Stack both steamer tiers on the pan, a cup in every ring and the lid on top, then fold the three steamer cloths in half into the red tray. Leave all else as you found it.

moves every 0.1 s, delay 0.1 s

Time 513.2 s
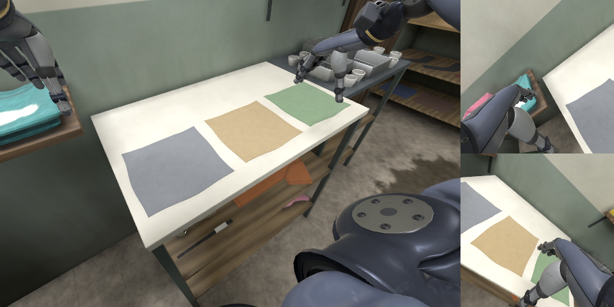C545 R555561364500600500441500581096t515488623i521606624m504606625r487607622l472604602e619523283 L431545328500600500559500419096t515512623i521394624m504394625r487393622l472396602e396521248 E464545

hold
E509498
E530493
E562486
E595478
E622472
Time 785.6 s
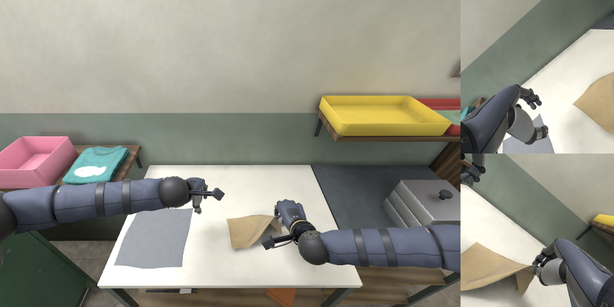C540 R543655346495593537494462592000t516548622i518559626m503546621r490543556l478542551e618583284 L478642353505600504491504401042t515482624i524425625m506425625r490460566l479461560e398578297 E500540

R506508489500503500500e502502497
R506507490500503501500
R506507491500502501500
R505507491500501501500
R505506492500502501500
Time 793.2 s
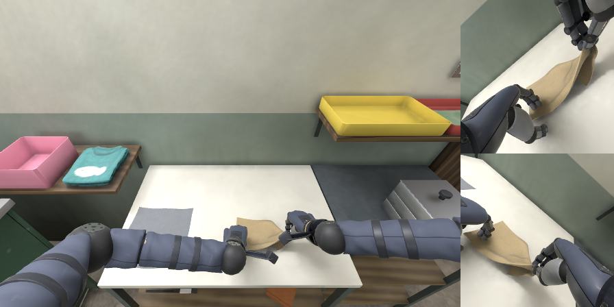C540 R552663336495600504490496599000t516548622i518559626m503546621r490543556l478542551e622574283 L512678333505600507490507401038t515479624i524427625m506427625r490460566l479461560e430605298 E500540

hold
L500502501t500497500i500501500m500501500
L500502502t501490498i499505499m500504499r500500498l500500498
L500502502t502480495i499510498m500509497r500500497
L500502503t502477494i499511498m500511497l501500497
L500500503t502476492i499513497m500513496r500500497l501499497
L499499502t502480492i499512497m500512496r500500497
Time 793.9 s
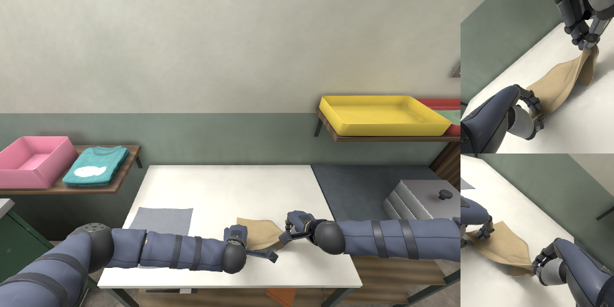C540 R552663336495600503490496599000t516548622i518559626m503546621r490543556l478542551e622574283 L512679334505600507490507401003t517456619i523439623m506438622r491460563l479460557e431605298 E500540

L499499502t498514505i501495502m500495503r499500503l500500503
L500500502t499505503i500500501m500498502r499500502l500501502
L501500503t501493498i499507498m500505499r500499499l500500499
Lt502483493i498511497m500510496r500500497
L500500501t501489496i499507498m500507498r500500497
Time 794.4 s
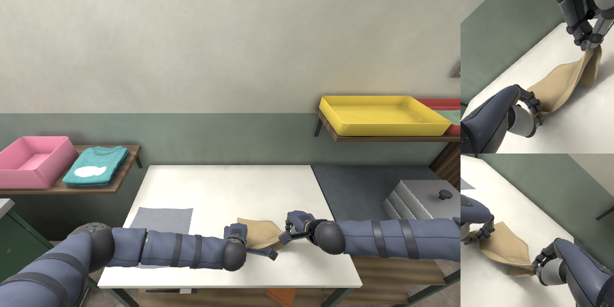C540 R552663336495600503490496599000t516548622i518559626m503546621r490543556l478542551e622574283 L512679336505600507490507401000t516455620i522442623m506443622r490460562l479460555e431605299 E500540

Lt500496499i500503499m500502500r500500497l500499498
Lt500500501i500501500m500500501l500499498
Lt500503502i500500501m500499502r500499497l500499498
Lt499505502m500498501r500499497l500499498
Lt499505502i500499501m500499501r500499498
Lm500499501r500499500l501500500
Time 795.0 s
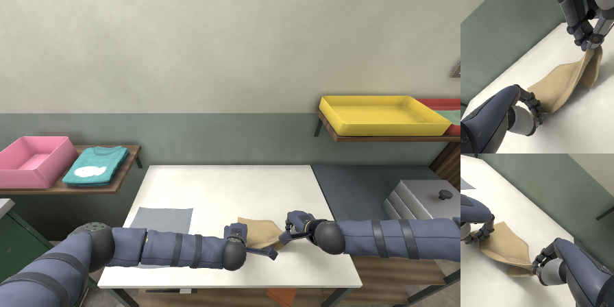C540 R552663336495600503490496599000t516548622i518559626m503546621r490543556l478542551e622574283 L512679336505600507490507401002t515459622i523442624m506442624r490458557l478458552e431605299 E500540

Lt500510502i501496501m500495502r500501507l501502506
Li501496501m500494502
Lm500493502
Ll500501502
Lt499503501r500500502
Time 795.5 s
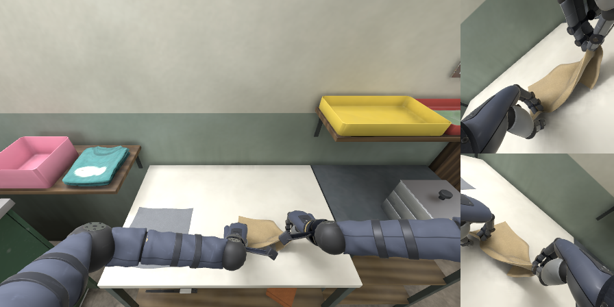C540 R552663336495600503490496599000t516548622i518559626m503546621r490543556l478542551e622574283 L512678336505600507490507401016t515468624i524438626m506436625r490459565l479461559e431605299 E500540

Lt499503501l500500501
Ll500500501
hold
hold
Lt499503500
Lm500499500
Lm501500500
Lm500501500
hold
Lt500502501
hold
hold
Lm500501500
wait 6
Lt500501501
Lt500501500m500500499
hold
hold
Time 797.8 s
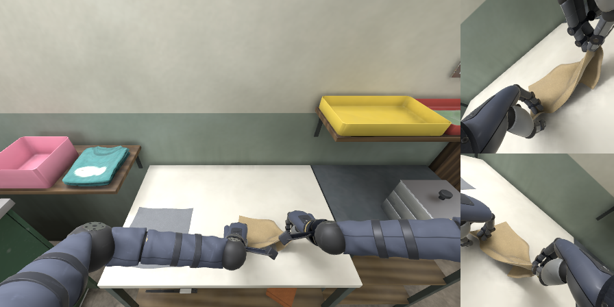C540 R552662336495600504490496599000t516548622i518559626m503546621r490543556l478542551e622574283 L512678336505600507490507401016t515469625i524438626m506437625r490459566l479461560e431605299 E500540

Lm500500501
L500501500m500500501
hold
hold
hold
Lm500499500
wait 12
Lt499500501
hold
hold
Lt500494500i500505500m500505500
L499502501t500493499
L499502502t500492499i500506500m500505500
Lt500493500i500506500m500505500
Lt500495500i500506500m500505500
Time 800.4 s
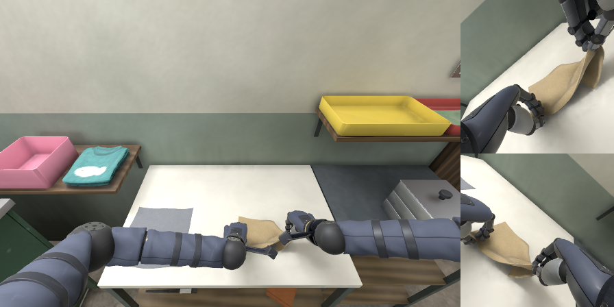C540 R552663336495600503490496599000t516548622i518559626m503546621r490543556l478542551e622574283 L512678336505600507490507401003t515461625i524444626m506443625r490459566l479461560e431605299 E500540

Lt500495500i500506500m500505500
Lt500494499i500507499m500505500
Li499507498m500505500
Lt500494499i499505498m500501499
L500502499t501492497i498505498m500503498r500500499l500500499
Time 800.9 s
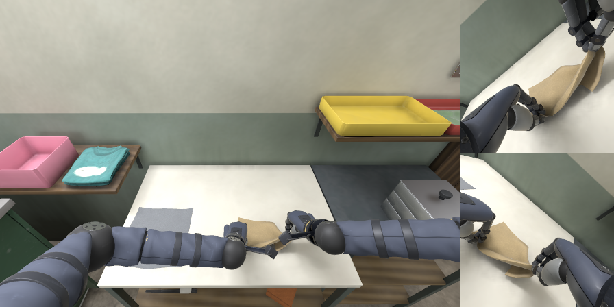C540 R552663336495600504490496599000t516548622i518559626m503546621r490543556l478542551e622574283 L512678337505600507490507401000t514460626i525449626m507447626r490459566l479461560e431605299 E500540

Lt502486495i497507497m499505497r500500497l500500498
Lt502484494i497509497m499508497l501500497
Lr500500497
Lr500500497l501499497
hold
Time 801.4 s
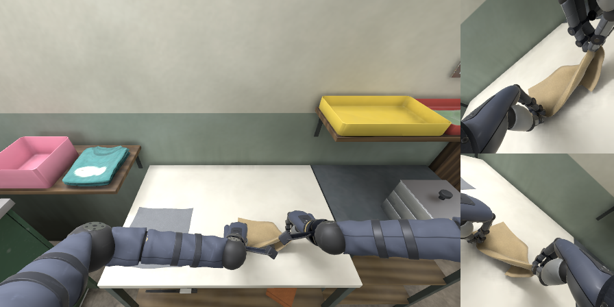C540 R552663336495600503490496599000t516548622i518559626m503546621r490543556l478542551e622574283 L512678336505600507490507401000t514460625i524451625m506448625r490459562l479461556e431605299 E500540

Lr500500497l500500498
Lr500500497l500500498
Ll500500498
Lr500499497l500499498
Ll500499498
hold
Lr499499499l500499499
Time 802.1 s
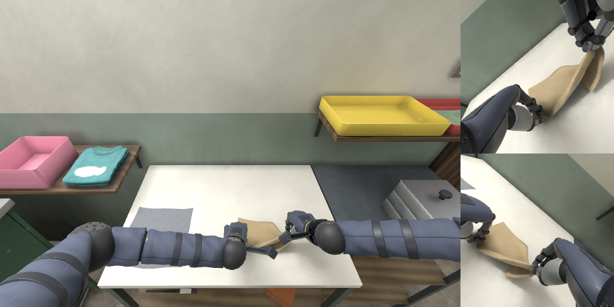C540 R552663336495600503490496599000t516548622i518559626m503546621r490543556l478542551e622574283 L512678336505600507490507401000t514460625i524451625m506448626r490458557l478459551e431605299 E500540

Ll500499499
Lr499499499
Lr500499499
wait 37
L500500500
L500498499
L500496500
L500495500e500495504
L500494500
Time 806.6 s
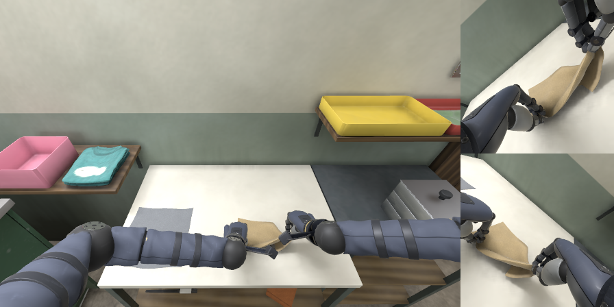C540 R552662336495600503490496599000t516548622i518559626m503546621r490543556l478542551e622574283 L512677336505600507490507401000t514460625i524451625m506448626r490457556l478458551e431604299 E500540

L500493500
L499493500
L500493500
L500494500
L500494500
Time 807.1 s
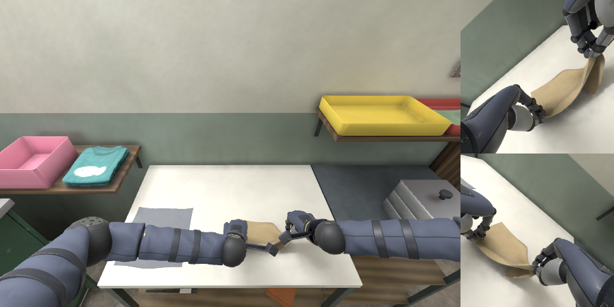C540 R552662336495600503490496599000t516548622i518559626m503546621r490543556l478542551e622574283 L512673336505600507490507401000t514460625i524451625m506448626r490457556l478458551e430602300 E500540

hold
hold
hold
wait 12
R500499500 L499497500
R500497500500499500500 L499494501500501500500
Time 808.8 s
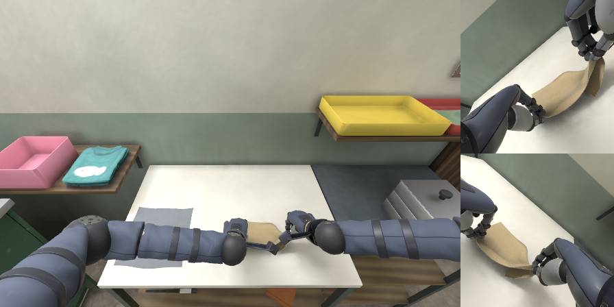C540 R552662336495600503490496599000t516548622i518559626m503546621r490543556l478542551e622574283 L512672336505600507490507401000t514460625i524451625m506448626r490457556l478458551e429602301 E500540

R500496501500498500500 L498491501499502500500
R500495501500498500500 L497490501
R499494501500498500500 L497488501499502500500
R499492501 L497487501499502500500
R500491501500498500500 L496485501499502501500e494488505
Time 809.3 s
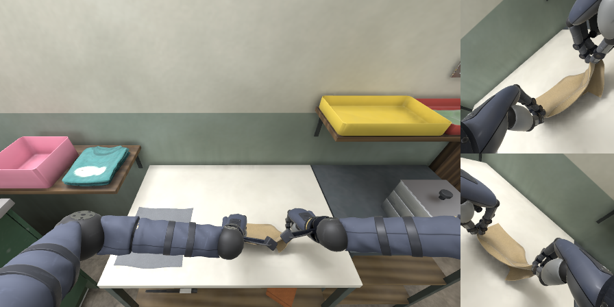C540 R552659337495600503486496599000t516548622i518559626m503546621r490543556l478542551e623572283 L511665337505600505487505401000t514460625i524451625m506448626r490457556l478458551e426598302 E500540

R500491501 L495484501499502501500e493487505
R499491501500499500500 L494484502499501500500e492489504
R499490502 L494484502
R499489502 L494484502
R498488502 L494484501
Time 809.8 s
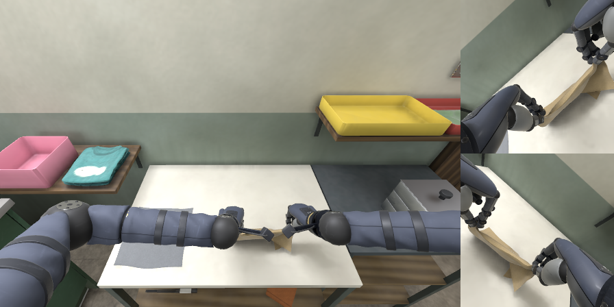C540 R552653338495600503484496599000t516548622i518559626m503546621r490543556l478542551e624569282 L507656338505600504485504401000t514460625i524451625m506448626r490457556l478458551e422592304 E500540

R496488502 L493484501
R495489501 L492484502t502483494
R494489501 L492485502
R493488502e497493505 L492485502
R492488502e497491506 L492486502
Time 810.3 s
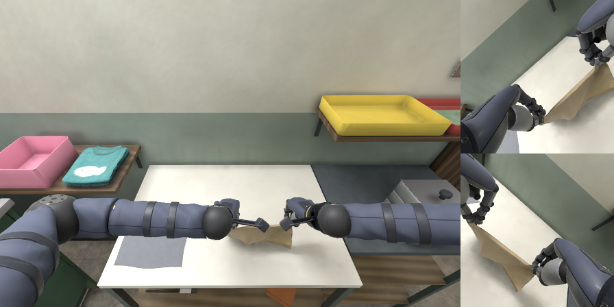C540 R549647339495600503484496599000t516548622i518559626m503546621r490543556l478542551e623566284 L504648339505600504485504401000t514460625i525451625m506448626r490457556l478458551e417588304 E500540

R492488501 L492486501
R492489501 L492487501
R492489502 L492487502e492489501
R493490502 L493489501
R493491501 L494491501
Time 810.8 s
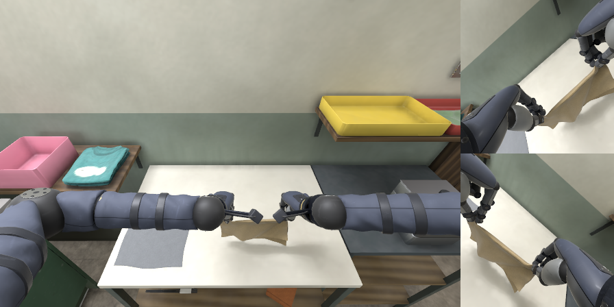C540 R544641340495600503485496599000t516548622i518559626m503546621r490543556l478542551e621563287 L500642339505600504485504401000t514460625i525451625m506448626r490457556l478458551e413583304 E500540

R494492501 L495492501
R495493500 L495494500
R496495500 L496495500
R496496500 L497495501
hold
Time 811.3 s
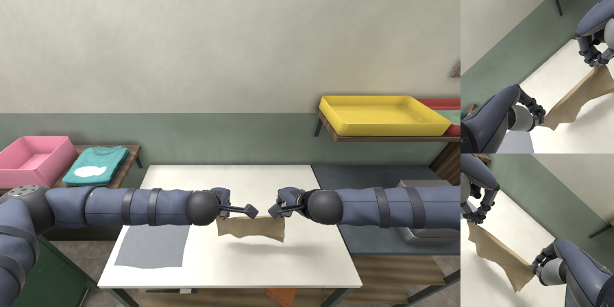C540 R541638340495600503484496599000t516548622i518559626m503546621r490543556l478542551e620562288 L497638340505600504485504401000t514460625i524451625m506448626r490457556l478458551e411581304 E500540

hold
hold
hold
hold
hold
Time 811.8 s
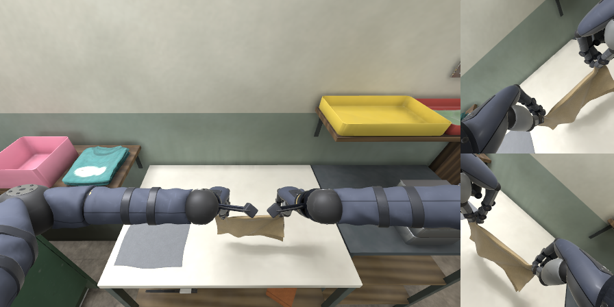C540 R541638340495600503484496599000t516548622i518559626m503546621r490543556l478542551e620562288 L497638340505600504485504401000t514460625i524451625m506448626r490457556l478458551e411581304 E500540

hold
hold
hold
hold
hold
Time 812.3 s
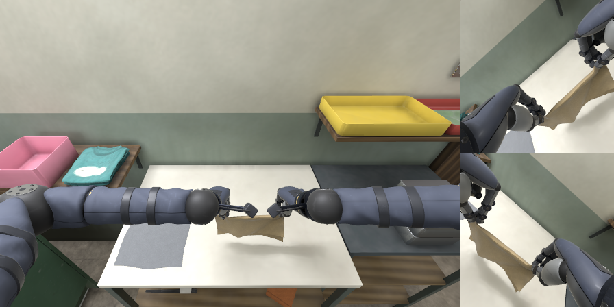C540 R541638340495600503484496599000t516548622i518559626m503546621r490543556l478542551e620562288 L497638340505600504485504401000t514460625i524451625m506448626r490457556l478458551e411581304 E500540

hold
hold
hold
hold
hold
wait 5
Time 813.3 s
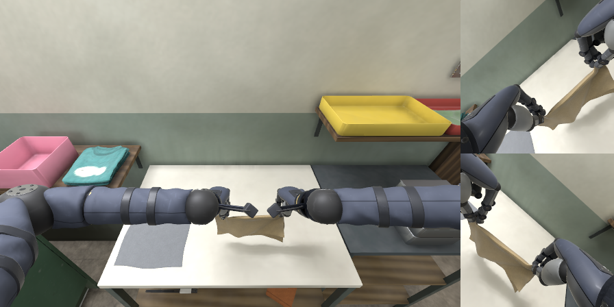C540 R541638340495600503484496599000t516548622i518559626m503546621r490543556l478542551e620562288 L497638340505600504485504401000t514460625i524451625m506448626r490457556l478458551e411581304 E500540

hold
hold
hold
hold
hold
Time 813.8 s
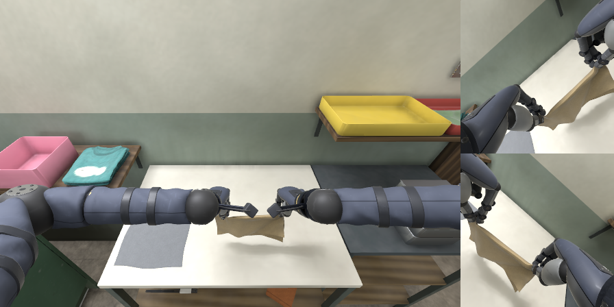C540 R541638340495600503484496599000t516548622i518559626m503546621r490543556l478542551e620562288 L497638340505600504485504401000t514460625i524451625m506448626r490457556l478458551e411581304 E500540

hold
hold
hold
hold
hold
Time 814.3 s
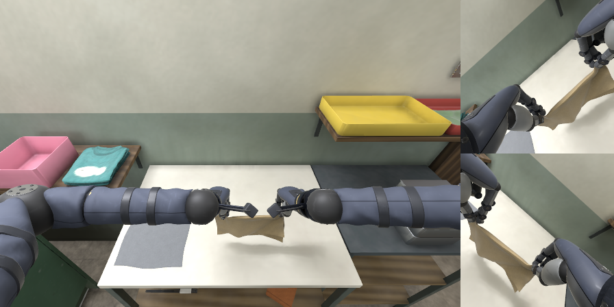C540 R541638340495600503484496599000t516548622i518559626m503546621r490543556l478542551e620562288 L497638340505600504485504401000t514460625i524451625m506448626r490457556l478458551e411581304 E500540

hold
hold
hold
hold
hold
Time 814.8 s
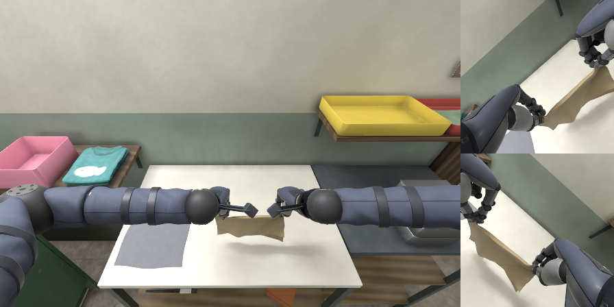C540 R541638340495600503484496599000t516548622i518559626m503546621r490543556l478542551e620562288 L497638340505600504485504401000t514460625i524451625m506448626r490457556l478458551e411581304 E500540

hold
hold
hold
hold
hold
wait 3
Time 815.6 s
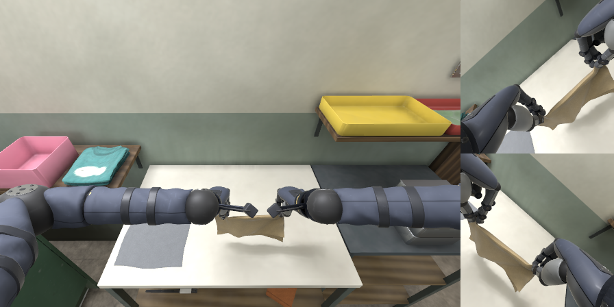C540 R541638340495600503484496599000t516548622i518559626m503546621r490543556l478542551e620562288 L497638340505600504485504401000t514460625i524451625m506448626r490457556l478458551e411581304 E500540

hold
hold
hold
hold
hold
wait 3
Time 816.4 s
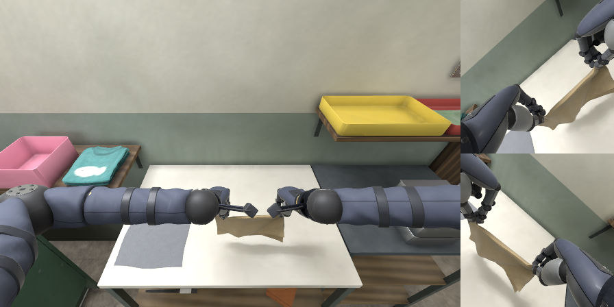C540 R541638340495600503484496599000t516548622i518559626m503546621r490543556l478542551e620562288 L497638340505600504485504401000t514460625i524451625m506448626r490457556l478458551e411581304 E500540

hold
hold
hold
hold
hold
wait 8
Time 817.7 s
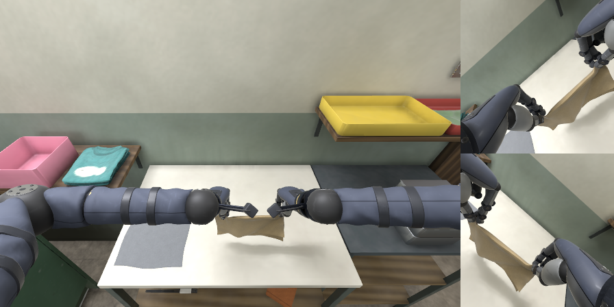C540 R541638340495600503484496599000t516548622i518559626m503546621r490543556l478542551e620562288 L497638340505600504485504401000t514460625i524451625m506448626r490457556l478458551e411581304 E500540

hold
hold
hold
hold
hold
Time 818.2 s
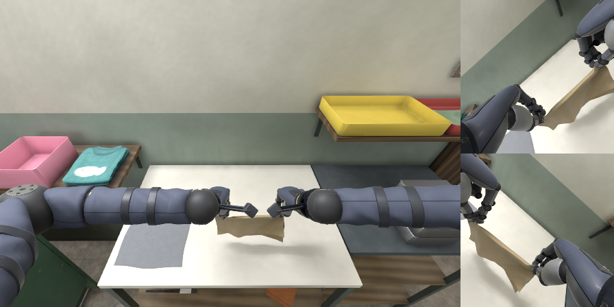C540 R541638340495600503484496599000t516548622i518559626m503546621r490543556l478542551e620562288 L497638340505600504485504401000t514460625i524451625m506448626r490457556l478458551e411581304 E500540

hold
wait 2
R499496500 L499496500
R498491500 L497492499
R497487500 L496488499
R496485500e499490502 L496485499
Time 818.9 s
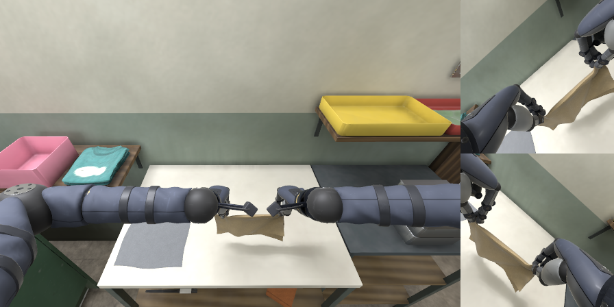C540 R540635340495600503485496599000t516548622i518559626m503546621r490543556l478542551e620561288 L496635340505600504485505401000t514460625i524451625m506448626r490457556l478458551e409580304 E500540

R495482499e498488503 L495482499
R494479499e499489503 L494479499
R493476499e498488502 L493476500e496491499
R492474499e497486502 L493474499e492483500
R492472499e497485502 L492472499e491479500
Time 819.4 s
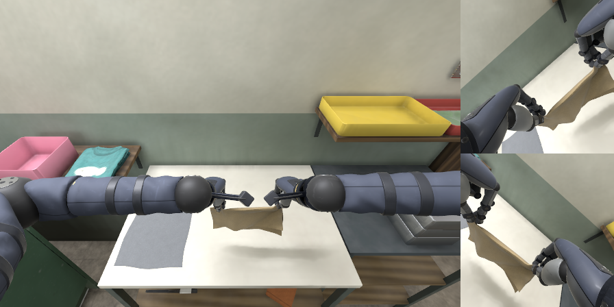C540 R538624340495600503485496599000t516548622i518559626m503546621r490543556l478542551e618554290 L494624339505600504485504401000t514460625i524451625m506448626r490457556l478458551e406573304 E500540

R492470499e497484502 L492470499e492481499
R492470499e496484502 L492470499e492483498
R492470499e495483502 L492470499
R492470499 L492470499
R492470499 L492470499
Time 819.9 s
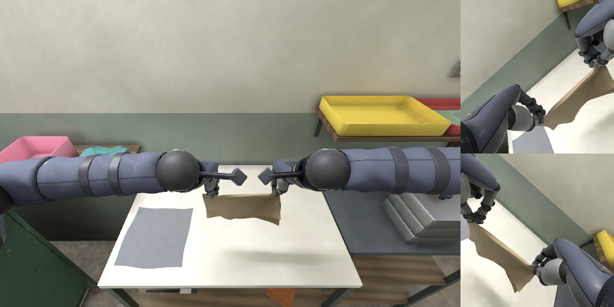C540 R533608339495600503485496599000t516548622i518559626m503546621r490543556l478542551e616545291 L489608339505600504485505401000t514460625i524451625m506448626r490457556l478458551e402563303 E500540

R492471499 L492470499500501500500
R492471499 L492471499
R492471499 L492472499
R492472499e497492502 L492472499e495483496
R493474499e494484500 L493474499e496483496
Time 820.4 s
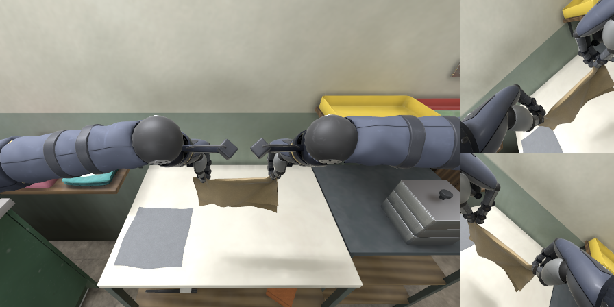C540 R529591339495600504484496599000t516548622i518559626m503546621r490543556l478542551e614538292 L485592338505600504484505401000t514460625i524451625m506448626r490457556l478458551e398555301 E500540

R494477499e493481499 L494476500
R494478499e494486500 L494479500
R495480499e495490500 L494480500
R496483500e496491500 L495483499
R496485500 L496485499
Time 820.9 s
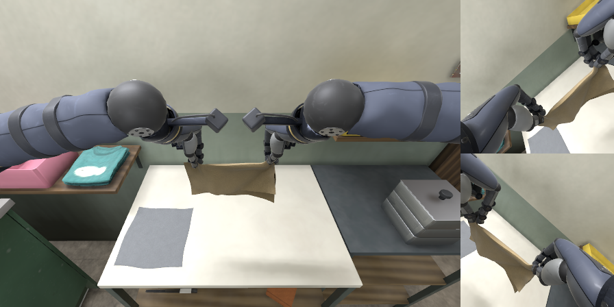C540 R526579338495600503484496599000t516548622i518559626m503546621r490543556l478542551e611530291 L481579338505600504485505401000t514460625i524451625m506448626r490457556l478458551e396549299 E500540

R496487500 L497487500
R497490499 L497489500
R498492500 L498491500
R499493500 L498494499
L499497499
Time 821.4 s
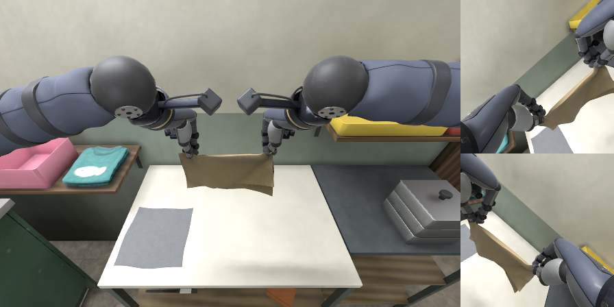C540 R524573338495600503485496599000t516548622i518559626m503546621r490543556l478542551e609528291 L480573338505600504485505401000t514460625i524451625m506448626r490457556l478458551e396547298 E500540

hold
hold
hold
hold
L500500500 B500500497
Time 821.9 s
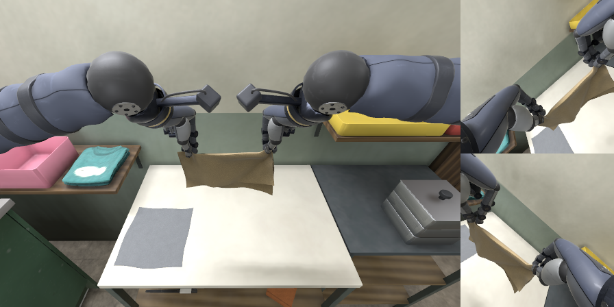C540 R524573338495600503484496599000t516548622i518559626m503546621r490543556l478542551e609528291 L480573338505600504485504401000t514460625i524451625m506448626r490457556l478458551e396547298 E500540

B500500491
B500500484
B500500477
B500500471
B500500464
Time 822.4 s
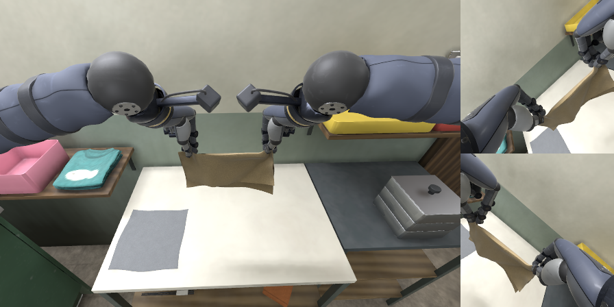C540 R524573338495600503484496599000t516548622i518559626m503546621r490543556l478542551e610528290 L480573338505600504484504401000t514460625i524451625m506448626r490457556l478458551e397547299 E500540

L501500500 B500500458
B500500453
R501500499 B500500448
B500500443
L501499499 B500500438
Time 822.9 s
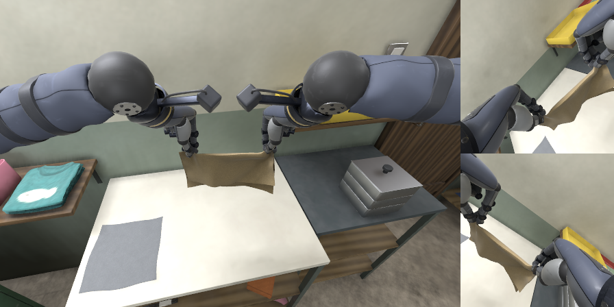C540 R524573338495600503484496599000t517548622i518559626m503546621r490543556l478542551e611528289 L480573338505600504484504401000t514460625i524451625m506448626r490457556l478458551e398547300 E500540

R501499500 B500500433
L501499500 B500500429
L501500500 B500500426
R501500499500501500500 B500500424
B500500421
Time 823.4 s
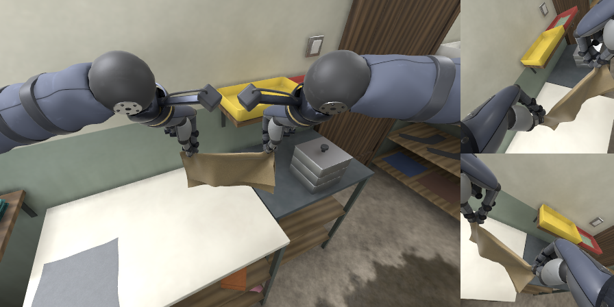C540 R524573338495600503485496599000t517548622i518559626m503546621r490543556l478542551e612528288 L480573338505600504484504401000t514460625i524451625m506448626r490457556l478458551e399547301 E500540

B500500419
B500500418
B500500417
B500500416
B500500417
